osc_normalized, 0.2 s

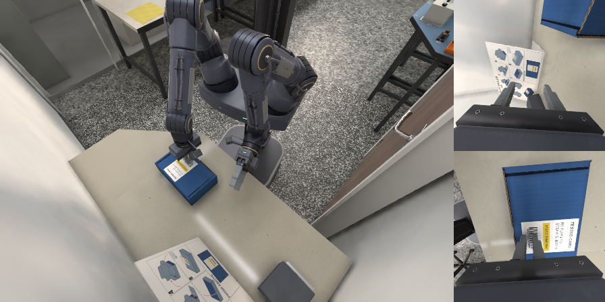R 474 -44 80, 4 -1 -100, 97 -26 4, 12. L 501 182 132, 96 10 -28, -29 8 -96, 60. Base. Camera 767 327 839, -45 -29 -85, -51 86 -3

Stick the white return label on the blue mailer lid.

[-0.003, -0.002, 0.033, 0.000, 0.000, 0.000, 0.79, 0.000, 0.000, 0.000, 0.000, 0.000, 0.000, -0.09, 0.000, 0.000, 0.000]
